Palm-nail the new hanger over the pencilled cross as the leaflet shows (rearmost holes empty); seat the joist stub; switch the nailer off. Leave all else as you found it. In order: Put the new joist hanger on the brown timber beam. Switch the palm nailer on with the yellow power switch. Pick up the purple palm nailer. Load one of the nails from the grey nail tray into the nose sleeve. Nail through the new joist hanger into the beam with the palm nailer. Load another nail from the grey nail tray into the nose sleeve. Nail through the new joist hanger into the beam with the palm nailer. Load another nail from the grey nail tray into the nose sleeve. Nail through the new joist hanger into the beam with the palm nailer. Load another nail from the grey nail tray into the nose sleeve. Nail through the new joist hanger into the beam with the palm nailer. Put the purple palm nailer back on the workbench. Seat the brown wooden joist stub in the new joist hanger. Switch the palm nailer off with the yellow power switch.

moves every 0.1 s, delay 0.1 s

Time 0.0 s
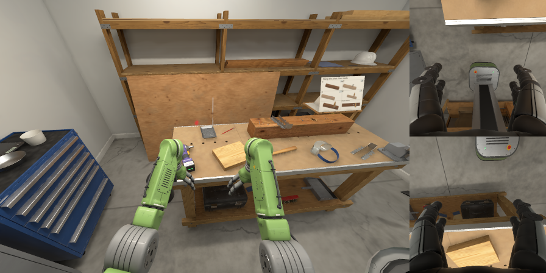C538 R548647339500600500400500495126t518426647i518574647m482574647r482426647e549612267 L468655348500600500600500505126t518574647i518426647m482426647r482574647e456608274

R500499499 L500499499
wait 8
R502499500501500499500 L498499501501500501500t500499500i500501500m500501500r500499500
R516494507503498493500t500506500i500494500m500494500r500506500 L490494511506502506500t500494500i500506500m500506500r500494500
R533486516506496486500t500512500i500489500m500489500r500511500 L481487524511504511500t500488500i500512500m500512500r500488500
R550475524510494478500t500511500i500489500m500489500r500511500 L473476538516506517500t500489500i500511500m500511500r500489500
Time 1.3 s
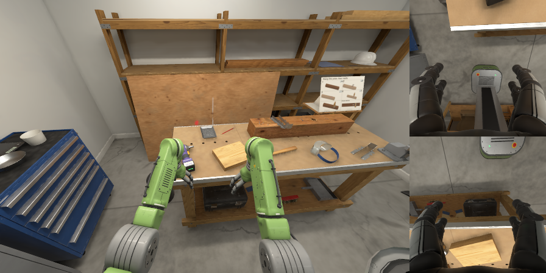C538 R553645342507600503400507493123t518430647i518570647m482570647r482430647e549612268 L465654352494600505600505504123t518570647i518431647m482431647r482570647e457608274

R560467529512493473500t500509499i500490499m500490499r500510499 L469467547520508521500t500491500i500511500m500511500r500489500
R563458531512493471500t500506500i500489500m500489500r500511500 L470458550522509524500t500494500i500511500m500511500r500489500
R561451530511493470500t500505500i500489500m500489500r500511500 L472450549523509524500t500495500i500511500m500511500r500489500
R557444527511493469500t500505500i500488500m500488500r500512500 L476442547523509524500t500495500i500511500m500511500r500489500
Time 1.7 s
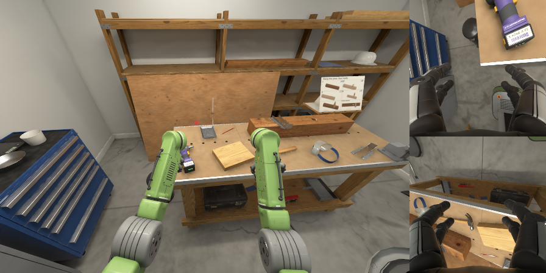C538 R578630355541589520411544487097t518442647i518555647m482555647r482445647e550612273 L452639373468589533594535498096t518557647i518445647m482445647r482555647e458607278

R553439524511494469500t500507500i500490499m500490499r500510499 L481437544523509524500t500493500i500511500m500511500r500489500
R547434522511494470500t500508500i500496500m500496500r500504500 L487431541524509524500t500492500i500511500m500511500r500489500
R542430520511495470500t500508500i500497499m500497499r500503499 L491426537523510524500t500492500i500510500m500510500r500490500
R537425517510495469500t500501500i500494499m500494499r500506499 L498422533522510525500t500491500i500505500m500505500r500495500
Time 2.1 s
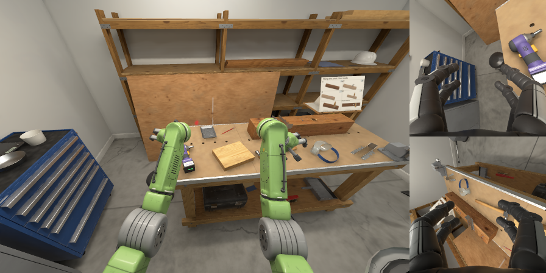C538 R601604366571561536438578489078t518451647i518545646m482545646r482455646e552611280 L444612392449559563577564503074t518549647i518459647m482459647r482541647e461605283

R532423514509495469500t500508500i500480497m500480497r500520497 L504420529522510525500t500491500i500504500m500504500r500496500
R525420511509495469500t500502500i500500499m500500499r500500499 L510419523522511524500t500491500
R519418508508496468500t500502500i500501500m500501500r500499500 L515418518522511524500t500495499i500512498m500512498r500488498
R512416505508496467500t500500499i500510501m500510501r500490501 L522418512521511524500t500499500i500501500m500501500r500499500
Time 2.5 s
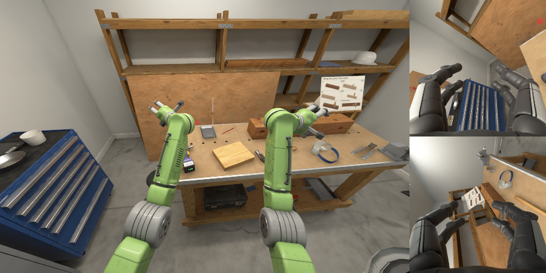C538 R613575372585527545472596495060t518457647i518533645m482533645r482467645e554609286 L446582404445523580555582513060t518539647i518463647m482463647r482537647e463603286

R506415503507496467500 L527420508520511525500t500499500i500498500m500498500r500502500
R499415501506497467500t500501499 L533421503519511526500
R493416499505497467500 L538423498519511526500
R486419497505497466500 L543427493519511526500
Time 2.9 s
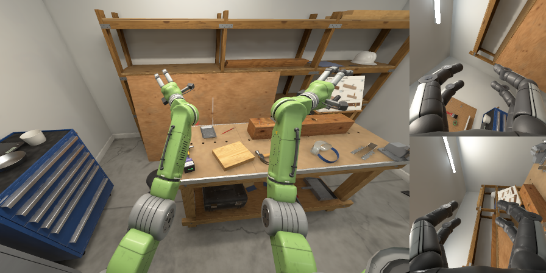C538 R616534374584478550523597504070t518457646i518543646m482543646r482457646e556606291 L459543409460477589524591534056t518536647i518465647m482465647r482535647e466599290

R480424495504497466500 L548433490518512527500
R474437498501497466500 L554450489514512529500
R469451502498498466500 L559469489511512530500
R465467508495498467500 L562487490509512530500
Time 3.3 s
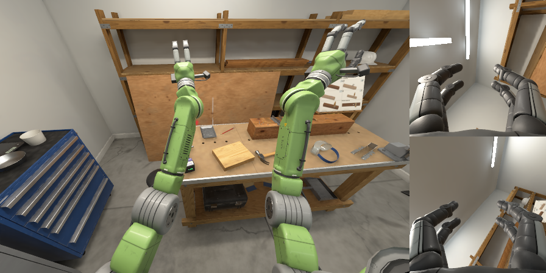C538 R607505374563442551564576508070t518457646i518543646m482543646r482457646e558601294 L482518405489448585495585552056t518536647i518464646m482464646r482536646e468595292

R463479512492497467500 L564500490507513531500
R462490516491497467500 L564511490506513532500
R461496516491497468500 L562518488505513531500
R466503514491497473500 L552521488503512527500
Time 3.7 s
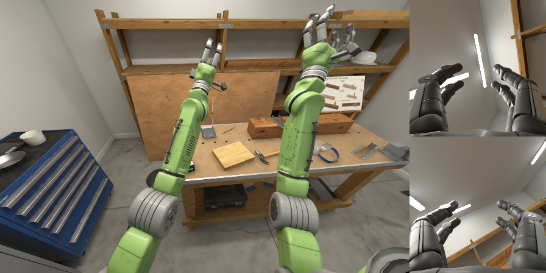C538 R591497381530426560592540503070t518457646i518543646m482543646r482457646e560599291 L510519402527444578469572562056t518536647i518464646m482464646r482536646e469590288

R471507511492497478500 L542523489501510522500
R473509511492497479500e502488489 L537524490501509521500e500490498
R470516514490496476500e504497498 L540531488501510524500e502497501
R467526519486496473500e505500500 L545542487500511528500e503502503
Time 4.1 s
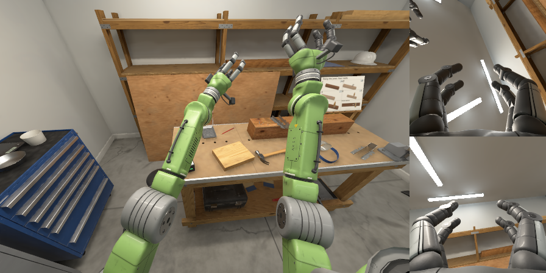C538 R578500387504428569600508503070t518457646i518543646m482543646r482457646e560592285 L529529398554455571457558569056t518536647i518464646m482464646r482536646e469584285

R468536519485496471500e506504502 L545553485498512531500
R470540517484496471500e507507505 L540557483498512532500
R474546514483496471500e509512509 L532560481497511532500
R478552511482495472500e509513510 L524565481496511532500
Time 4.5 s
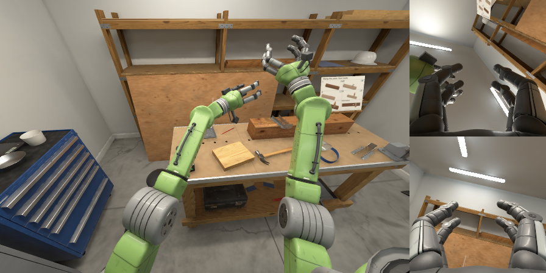C538 R566513394478445581596474509070t518457646i518543646m482543646r482457646e562594285 L547549392576482562448541575056t518536647i518464646m482464646r482536646e470583284

R486562510482495478500 L514571483494509526500
R492571508482496486500 L504578485491506519500
R495578507482497491500 L499581485489504515500
R497578505483497493500 L498578485489504515500
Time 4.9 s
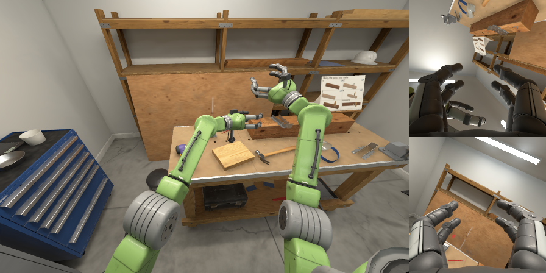C538 R559543400460480589583450526070t518457646i518543646m482543646r482457646e564599285 L554584385583520552445527579056t518536647i518464646m482464646r482536646e471585283

R498569499483496487500 L497568481492507520500
R498557493483493479500 L495556478495511527500
R502549487482492475500 L489546477497512530500
R507548483482492474500e507494505 L482543477497511531500
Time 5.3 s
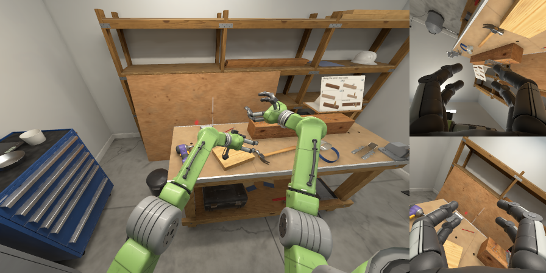C538 R559572400453511588568441544070t518457646i518543646m482543646r482457646e564604282 L552612377577551539447518583056t518536647i518464646m482464646r482536646e471590282

R514548478481492474500e507494505 L474539478496510532500
R519547474480492474500 L467535480496510532500
R525544471480493474500 L461530483496509532500
R530543468479493474500 L457527484496508533500
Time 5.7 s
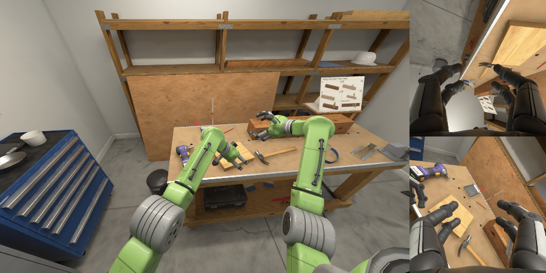C538 R566596390456551574538436567070t518457646i518543646m482543646r482457646e566603282 L540632368551582526456499590056t518536647i518464646m482464646r482536646e473589282

R536537464478494474500e507493506 L453517486496507533500
R541533461478494475500 L450511487496506533500
R546527458478495476500 L447503489497505533500
R547522456478495476500 L446496491497505533500
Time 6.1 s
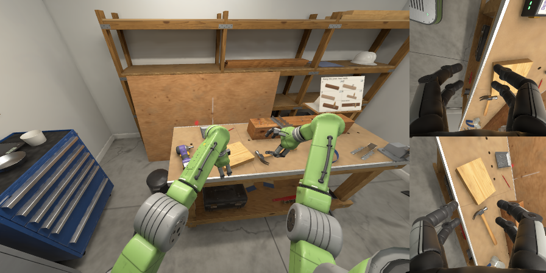C538 R581611376472580554513448584070t518457646i518543646m482543646r482457646e569600283 L522639363516597519467487593056t518536647i518464646m482464646r482536646e475588283

R541513461481496479500 L454492492497504528500
R531506470485497484500 L466491494498503522500
R518502482491499491500 L480493497499501513500
R506500493496500496500
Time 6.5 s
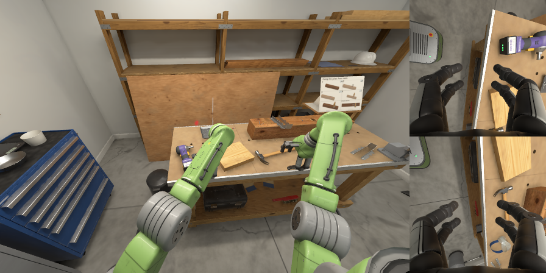C538 R600619359497596528495472596070t518457646i518543646m482543646r482457646e570596282 L501637360476596515480479596056t518536647i518464646m482464646r482536646e477587284

L498499499
Le505526507
hold
hold
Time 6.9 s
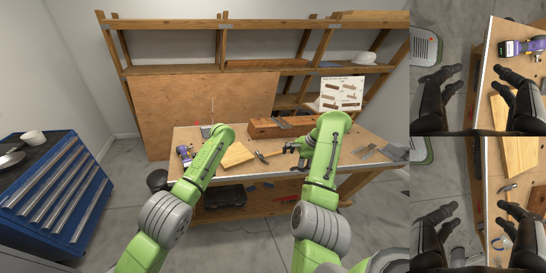C538 R601619358499597526495474596070t518457646i518543646m482543646r482457646e570596282 L500636360474595515480479596056t518536647i518464646m482464646r482536646e478587284

R498498498 L499499498
R497498497 L498499497
L498499497
hold
R499498499 Le505526507
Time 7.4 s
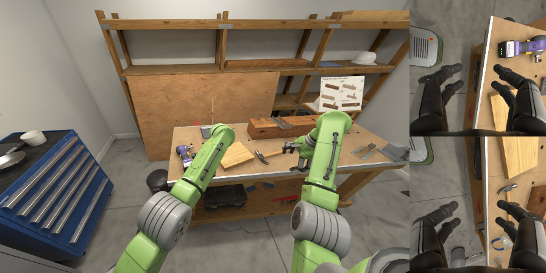C538 R600619358499597526495474596070t518457646i518543646m482543646r482457646e570596282 L500636359474595515480479596056t518536647i518464646m482464646r482536646e477587283

Le505526507
hold
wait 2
B500498500
B501493501
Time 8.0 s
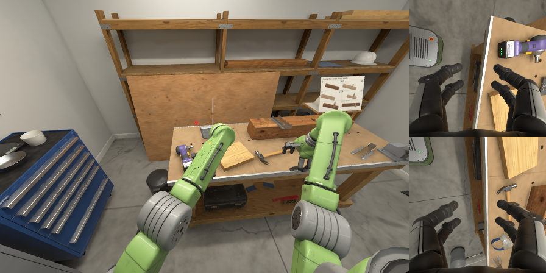C538 R600619358499597526495474596070t518457646i518543646m482543646r482457646e570595282 L500636359474595515480479596056t518536647i518464646m482464646r482536646e477587283

B502488501
L502499499500500501500 B502483502
B503479502
B504474503
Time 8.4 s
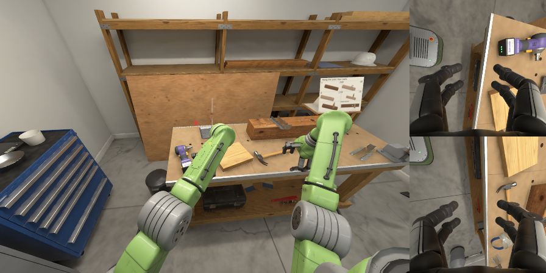C538 R601618358499597526495474596070t518457646i518543646m482543646r482457646e571595282 L500636359474595515480479596056t518536647i518464646m482464646r482536646e479587284

B505469503
B505465503
B505461504
B506458504
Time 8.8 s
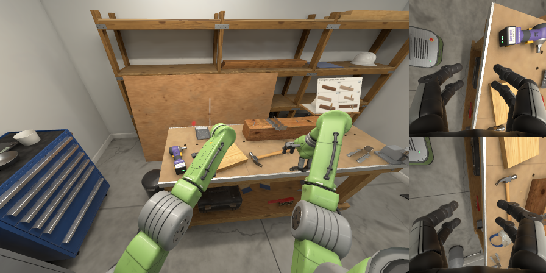C538 R601618358499597526495474596070t518457646i518543646m482543646r482457646e570595282 L500636359473595515480479596056t518536647i518464646m482464646r482536646e478587284

B506454505
B507451505
B507447505
B508445505
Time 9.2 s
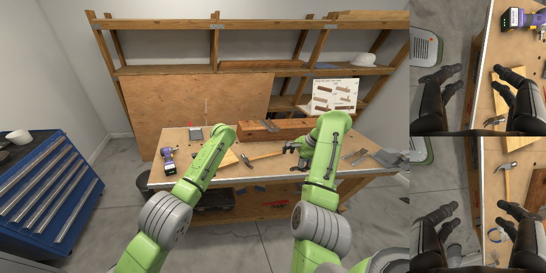C538 R601618358499597526495474596070t518457646i518543646m482543646r482457646e573595283 L500636359473595515480479596056t518536647i518464646m482464646r482536646e481587284

B508443506
B508441506
B508440506
B509439506
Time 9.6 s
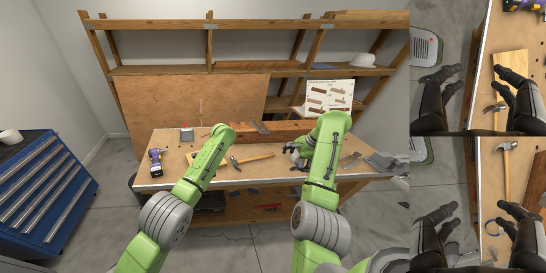C538 R601619358499597526495474596070t518457646i518543646m482543646r482457646e570595282 L500636359473595515480479596056t518536647i518464646m482464646r482536646e478587283

B509438506
B509437506
B509437507
B509438507
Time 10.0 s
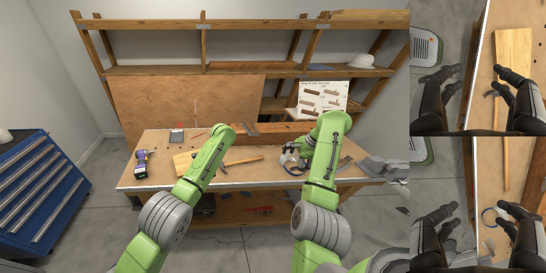C538 R601618358499597526495474596070t518457646i518543646m482543646r482457646e570595282 L500636359473595515480479596056t518536647i518464646m482464646r482536646e478587284

B509439506
B509440506
B508442506
B508444506
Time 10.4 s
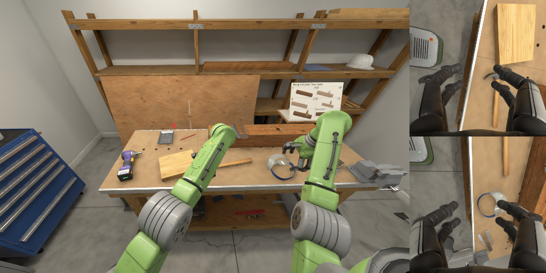C538 R600619358499597526495474596070t518457646i518543646m482543646r482457646e569595282 L500636359473595515480479596056t518536647i518464646m482464646r482536646e477587283

B508447505
B507449505
B506452505
B506455504
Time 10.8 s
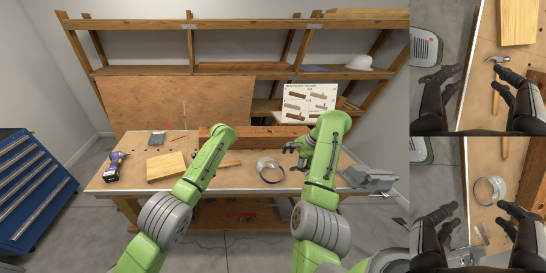C538 R600619358499597526495474596070t518457646i518543646m482543646r482457646e572595282 L499636359473595515480479596056t518536647i518464646m482464646r482536646e480587284

L498499498 B506459504
B505463504
B505467503
B504471503
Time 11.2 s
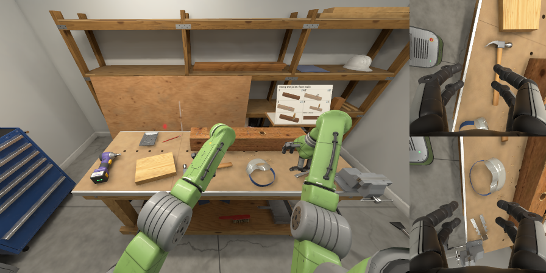C538 R600619358499597526495474596070t518457646i518543646m482543646r482457646e569595282 L499636359473595515480479596056t518536647i518464646m482464646r482536646e477587283

B503476503
B502481502
B502486501
B502490501
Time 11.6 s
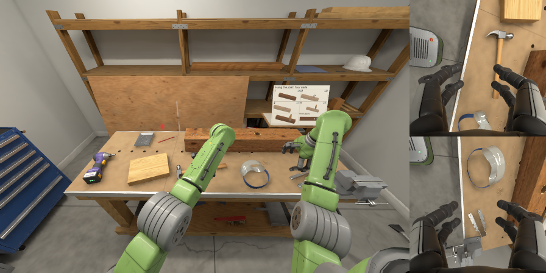C538 R600619358499597526495474596070t518457646i518543646m482543646r482457646e569595281 L499636359473595515480479596056t518536647i518464646m482464646r482536646e477587283

hold
B500497500
B500495500
B500490501
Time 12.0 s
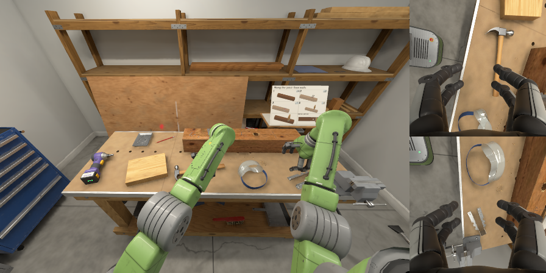C538 R600619358499597526495474596070t518457646i518543646m482543646r482457646e569595282 L499636359473595515480479596056t518536647i518464646m482464646r482536646e477587283

B500486502
B500481502
B501476502
B501472503
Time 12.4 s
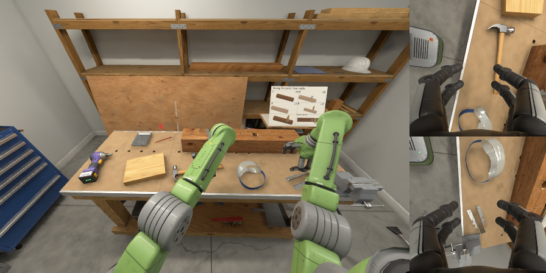C538 R601618358499597526495474596070t518457646i518543646m482543646r482457646e572595282 L500636359473595515480479596056t518536647i518464646m482464646r482536646e480587284

B501468504
B500464504
B500460504
B501456505
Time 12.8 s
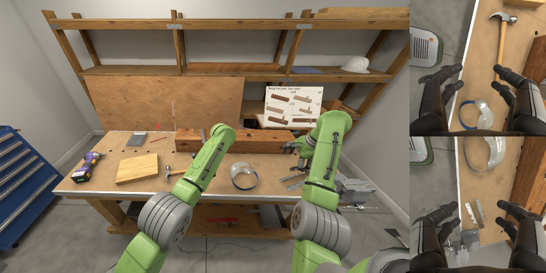C538 R601618358499597526495474596070t518457646i518543646m482543646r482457646e572595282 L500636359473595515480479596056t518536647i518464646m482464646r482536646e480587283

B501453505
B501450505
B501448505
B502445506
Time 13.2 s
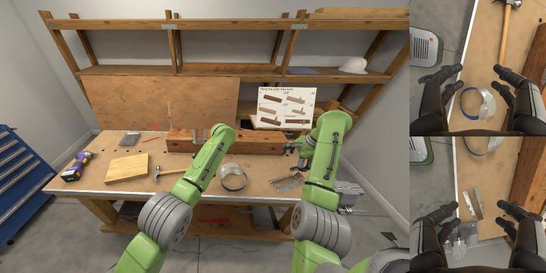C538 R601618358499597526495474596070t518457646i518543646m482543646r482457646e570595282 L500636359473595515480479596056t518536647i518464646m482464646r482536646e478587284

B501443506
B501441506
B501439507
B502439507
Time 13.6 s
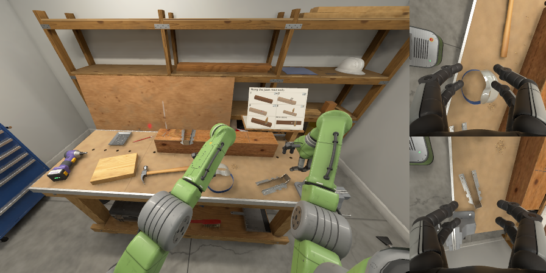C538 R601619358499597526495474596070t518457646i518543646m482543646r482457646e570595282 L500636359473595515480479596056t518536647i518464646m482464646r482536646e478587283

B501438507
B501438506
B501437507
B502438506
